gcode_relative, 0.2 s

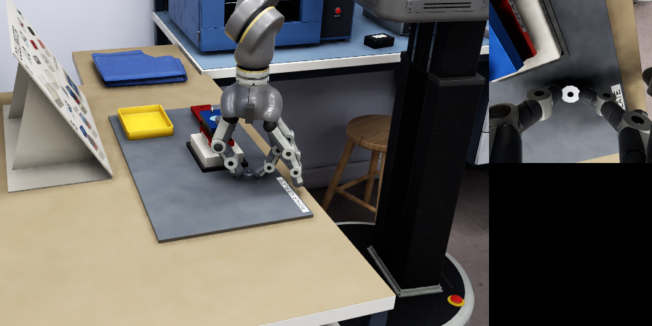R 498 381 872, 0 0 -100, -96 28 0, 19, tips 0 -22 176, 30 94 176, 0 20 178, -30 95 176. Camera 765 1437 1458, -21 -86 -47, -97 22 3

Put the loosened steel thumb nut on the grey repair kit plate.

G91 G1 X0.0 Y0.0 Z0.0 A0.0 B0.0 C0.0 S4.3
M100 (thumb) 0.0 -1.5 0.7
M100 (middle) 0.0 2.9 1.0
